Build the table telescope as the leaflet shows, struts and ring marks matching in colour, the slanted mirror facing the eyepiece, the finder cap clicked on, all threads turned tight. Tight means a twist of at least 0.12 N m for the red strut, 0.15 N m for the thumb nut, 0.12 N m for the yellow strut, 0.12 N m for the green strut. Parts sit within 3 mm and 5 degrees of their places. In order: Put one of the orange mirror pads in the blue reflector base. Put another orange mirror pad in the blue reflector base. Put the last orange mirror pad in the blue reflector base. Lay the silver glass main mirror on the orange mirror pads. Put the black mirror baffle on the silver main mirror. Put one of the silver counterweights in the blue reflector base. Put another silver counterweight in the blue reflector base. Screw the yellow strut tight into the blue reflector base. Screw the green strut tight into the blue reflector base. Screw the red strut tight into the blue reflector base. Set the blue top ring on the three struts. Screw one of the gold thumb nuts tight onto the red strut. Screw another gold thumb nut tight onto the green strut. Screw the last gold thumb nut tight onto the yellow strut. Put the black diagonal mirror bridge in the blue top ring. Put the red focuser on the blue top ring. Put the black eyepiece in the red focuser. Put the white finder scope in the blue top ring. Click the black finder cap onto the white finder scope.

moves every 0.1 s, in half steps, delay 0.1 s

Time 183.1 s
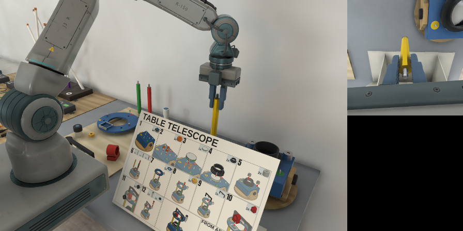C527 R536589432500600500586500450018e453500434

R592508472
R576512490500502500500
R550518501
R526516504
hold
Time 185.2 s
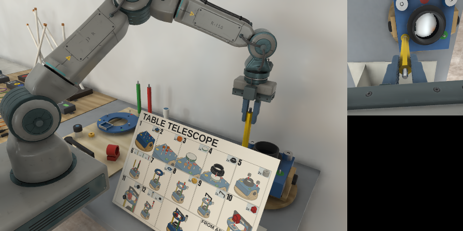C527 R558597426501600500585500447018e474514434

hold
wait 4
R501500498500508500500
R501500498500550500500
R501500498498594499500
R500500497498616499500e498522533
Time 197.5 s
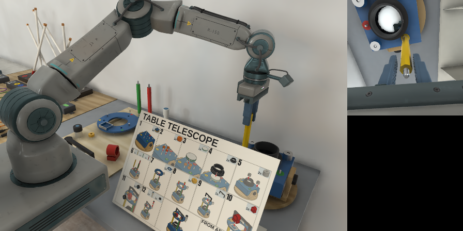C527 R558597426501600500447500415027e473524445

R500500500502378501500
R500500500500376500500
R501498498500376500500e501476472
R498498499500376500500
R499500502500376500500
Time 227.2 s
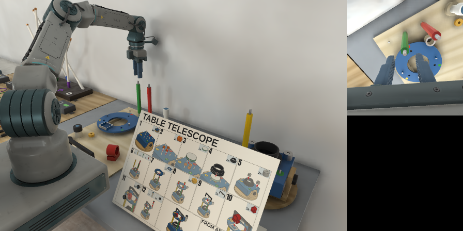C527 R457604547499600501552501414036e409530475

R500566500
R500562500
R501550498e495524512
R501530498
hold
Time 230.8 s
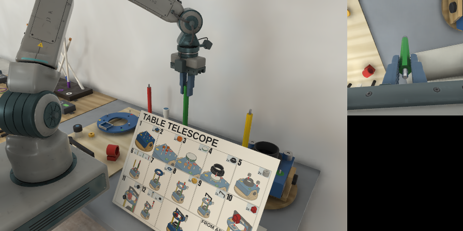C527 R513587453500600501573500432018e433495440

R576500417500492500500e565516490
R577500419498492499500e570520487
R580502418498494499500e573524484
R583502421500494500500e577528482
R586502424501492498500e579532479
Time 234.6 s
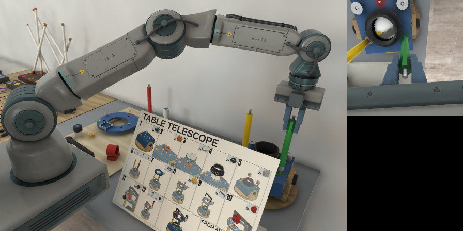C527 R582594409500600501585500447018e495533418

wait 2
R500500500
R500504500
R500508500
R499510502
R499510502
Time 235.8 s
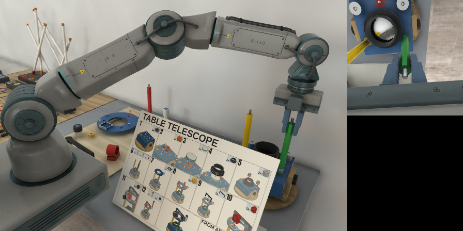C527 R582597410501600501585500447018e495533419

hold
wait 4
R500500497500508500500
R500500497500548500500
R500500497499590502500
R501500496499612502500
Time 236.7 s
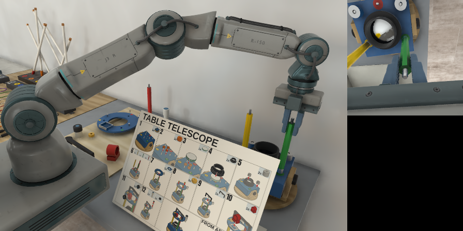C527 R582597410501600501577500436018e495533419

R498500496499618502500
R498500496497618500500e501514517
R498500496499618502500
R498500496499618502500
R498500496499618502500
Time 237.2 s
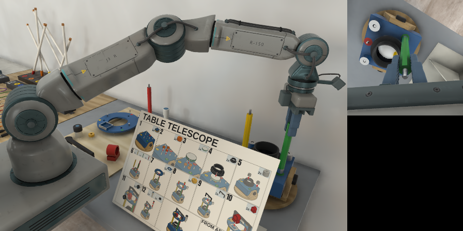C527 R583597409501600500484500401018e495536422

R498500496499618502500e505520512
R498500496497618503500
R498500496497618503500
R498500496499618502500
R500500497499618502500
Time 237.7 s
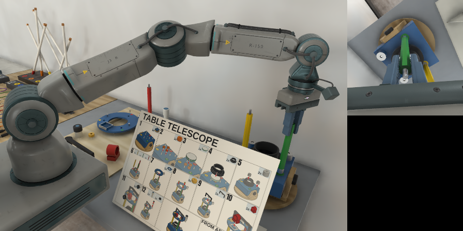C527 R582597409500600500406500465018e496539424

R500500497497618503500
R500500497497618503500e505518504
R500500497497618503500
R500500497499618502500
R500500497499618502500e505516504
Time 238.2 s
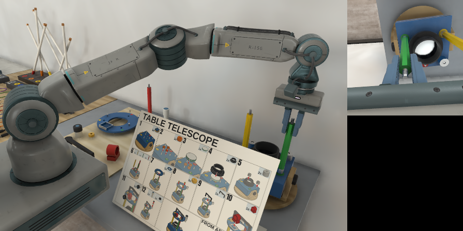C527 R582597409500600500424499565018e496542426

R503500497499618502500
R503500497499610502500
R503500497499570502500
R501500496499528502500
hold
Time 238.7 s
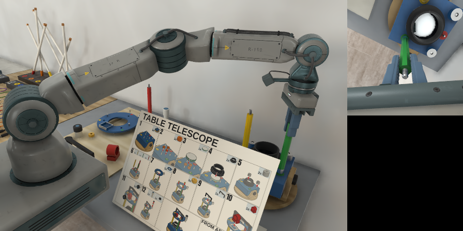C527 R582597409500600501506499600018e497544427

hold
R501500498500500500500
hold
hold
hold
R501500496500452500510
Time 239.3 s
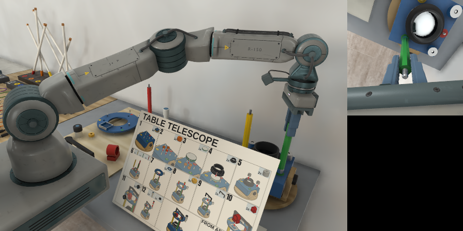C527 R582597409500600501509499600018e497544427

R501500496500406500509
R501500498501384498500
R502500501501384498500e498492496
R500498500500384500500
R502500501500384500500
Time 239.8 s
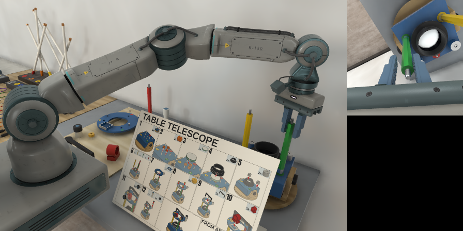C527 R582597409500600500439500579027e496542426

R500498503501382498500e500490497
R499500502501382498500
R499500502500384500500
R500500500500384500500
R500500497500384500500
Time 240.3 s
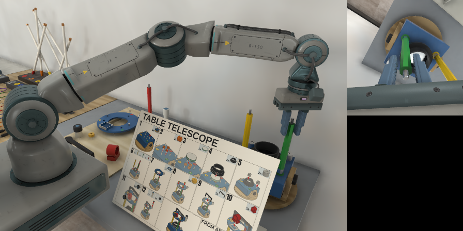C527 R582597409500600500401501485027e496539425

R498500499502384501500e501494490
R498498499502384501500
R500500500500384500500
R500498500500384500500
R500500500500384500500
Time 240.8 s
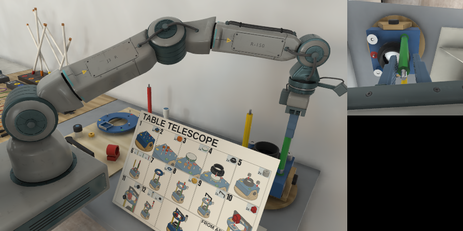C527 R582597409500600501464500407027e496536422

R500500500500384500500e500494494
R500500500500384500500
R499500502500384500500
R500500500500384500500
R500500497502384501500
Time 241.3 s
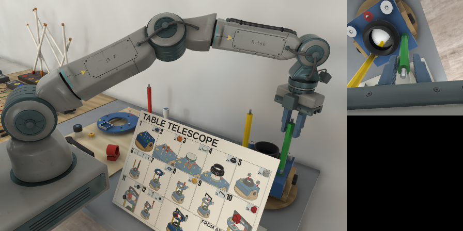C527 R582597409500600500564500423027e495534419

R500498500502382501500
R500500500500382500500e498492493
R500500500501384498500
R499500502500384500500
R501498498500392500500
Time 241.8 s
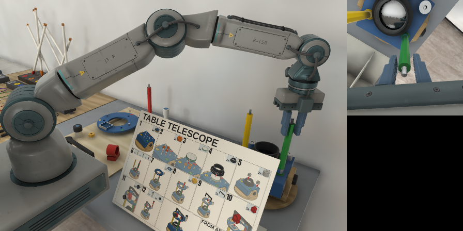C527 R582597409500600500598500518027e495531415

R500500500500430500500
hold
hold
hold
R501500498500548500482
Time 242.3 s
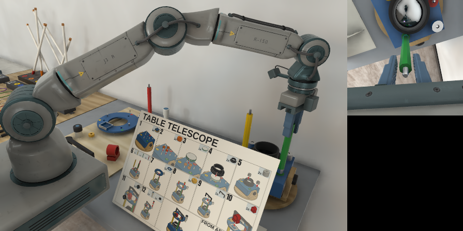C527 R582597409500600499576500564027e495530413

R501500498501594498500e500508516
R500500500500616497500
R500500500498618499500
R500500500498618499500
R502500501498618499500
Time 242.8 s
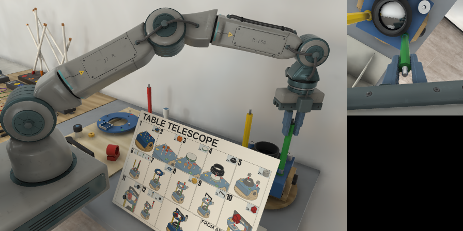C527 R582597409500600500600499495018e495531416

R503500500498618499500e501514517
R504500501498618499500
R504500501498618499500
R504500498498618499500
R504500498497616500500e504518511
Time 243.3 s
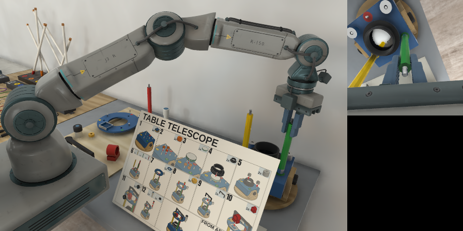C527 R582597409500600500543500410018e495534420

R504500498497616500500
R504500498497618500500
R503500497497618500500
R503500497497618500500e506520511
R501500496496618502500
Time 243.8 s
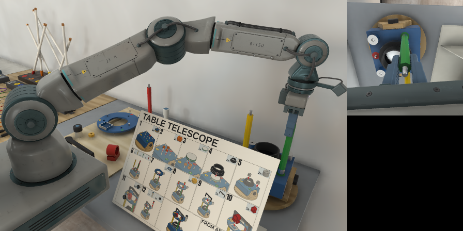C527 R582597409500600500442500418018e496537422

R501500496496618502500
R500500494496618502500
R498500493497618503500
R497500495497618503500e503516505
R495500493497618503500
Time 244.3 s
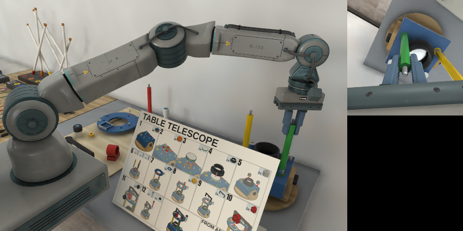C527 R583597410500600501401500511018e496540424

R494500495499618504500
R494500495499618504500
R493500496499618504500e503514505
R493500496500618503500e502516510
R493500496500610503500
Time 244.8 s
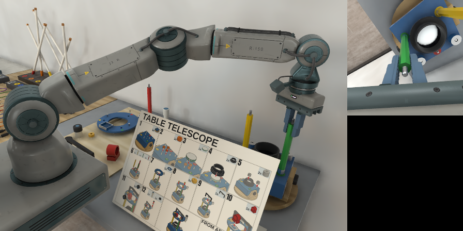C527 R583597409501600501462500592018e497543426

R494500498500572503500
hold
R494500500
hold
R494500500500492503510
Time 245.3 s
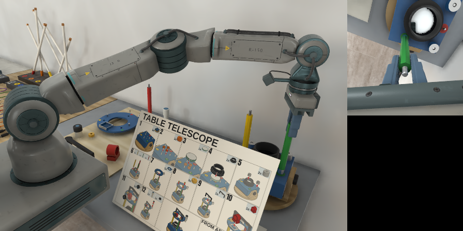C527 R583597409501600501514499599018e497545427

R497500500500452503509
R498500499502410501500
R500500497500388500500e502494494
R500500497500384500500
R499500502500384500500
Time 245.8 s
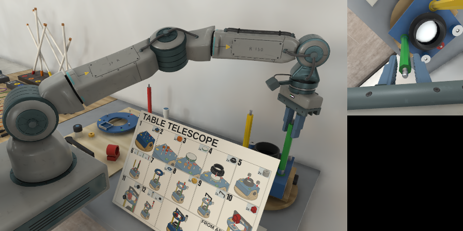C527 R583597409500600501461499592027e497543426

R497500500500384500500
R497500500500384500500e498490499
R499500502500382500500
R500500500500382500500
R500498500502384501500
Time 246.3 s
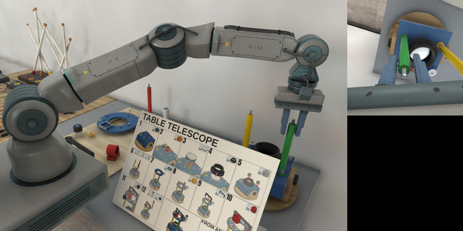C527 R582597409500600500401500512027e496541425

R500498500500384500500e501494496
R500500500500384500500
R499502502500384500500
R498498499500384500500
R500498497500384500500
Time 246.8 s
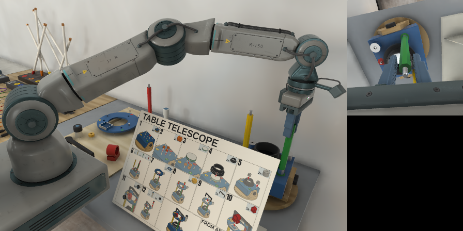C527 R582597409500600499441500419027e495537423

R500500500500384500500e499490492
R502500501500384500500
R500500500500384500500
R498500499500384500500
R500500500500384500500e501492487
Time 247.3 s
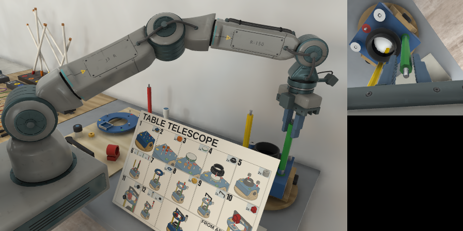C527 R583597409501600500541499409027e495534420

R499500502500382500500
R500500500500382500500
R500498500502384501500
R500498500500384500500e503494487
R500502500500384500500
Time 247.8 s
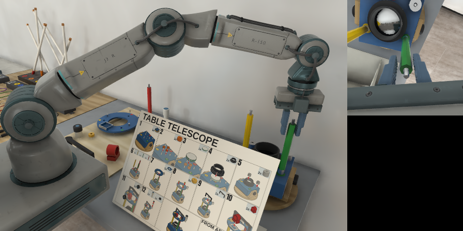C527 R582597409501600501600499492027e495531416

R499500502500392500500
R500500500500430500500
R500498500
R500500500500496500500
hold
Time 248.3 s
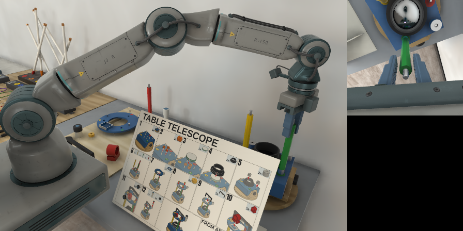C527 R583597409500600501580499560027e495530413

R500500500500508500482
R500498500500548500500
R497500500500590500500
R497500500498612499500e499506523
R497500500497616500500
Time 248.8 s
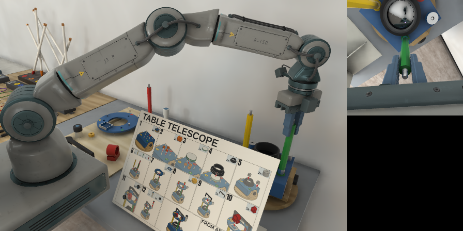C527 R583597409501600501595499532018e495530414

R498500499497616500500
R498498499497616500500
R497498500497618500500e501514520
R497498500497618500500
R497498500499616502500
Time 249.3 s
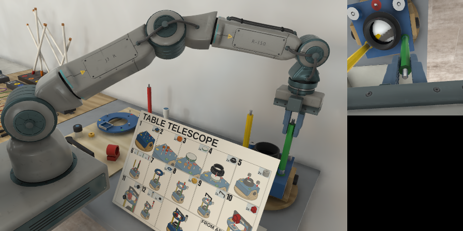C527 R583597409501600500574499433018e495533419

R496498499499616502500
R497498500499616502500e502518515
R497498500499616502500
R497498500497616503500
R497498500497616503500
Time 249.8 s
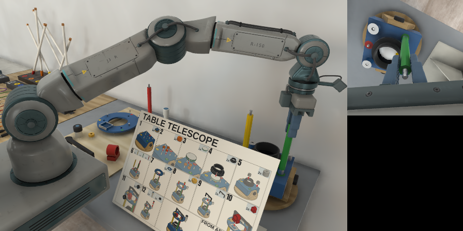C527 R583597409500600500478500402018e496537422

R497498500499616502500
R496498502499616502500
R496498502497616503500e503518508
R496498502497616503500
R496498502497616503500
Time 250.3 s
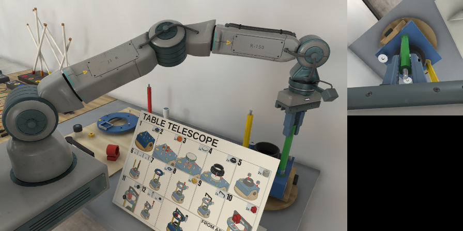C527 R583597409500600500404500470018e496539424

R496498502499618502500
R497498500499618502500e505516507
R497498500500616503500
R497498500500616503500
R496498502500616503500
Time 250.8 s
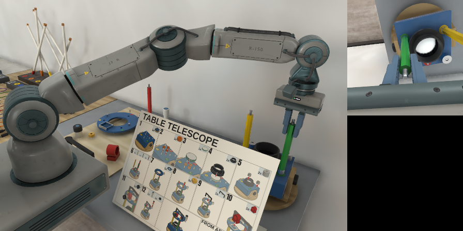C527 R583598409500600501428500569018e496542426

R499498502500616503500e506516502
R499498502500608503500
R499498502500570503500
hold
hold
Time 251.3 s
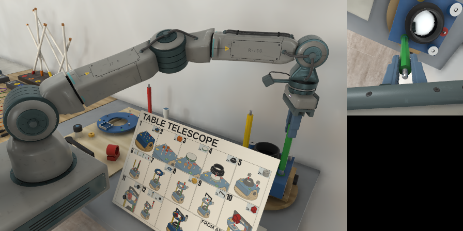C527 R583598409500600501511499599018e497545427

hold
R497498500502454501510
R497500500502406501509
R498500499502384501500
R501500498500384500500e500494494
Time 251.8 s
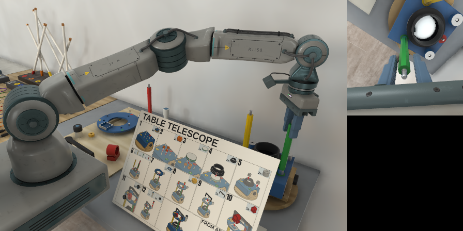C527 R582597409500600501481499598027e497544427

R500500500500384500500
R499500502500384500500
R498498499502384501500e498492493
R498498499502384501500
R499502502502384501500
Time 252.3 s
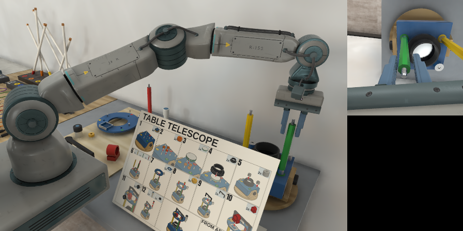C527 R582597409499600500405499532027e496541425

R500500500501384498500
R500498500501384498500e498490496
R500498500500384500500
R500500500500382500500
R500500497500384500500
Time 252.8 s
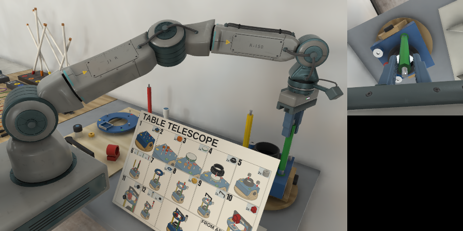C527 R582597409500600500426500433027e496539423

R498500499500384500500e500490494
R499500502500384500500
R502500501500384500500
R500498500500384500500
R498500499500384500500e502490491
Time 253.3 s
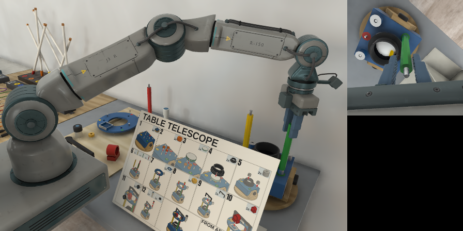C527 R582597409501600499522499402027e495535421

R500500500500382500500
R500500500500382500500
R500498500500384500500
R500500500500384500500
R500500503500384500500e501492487
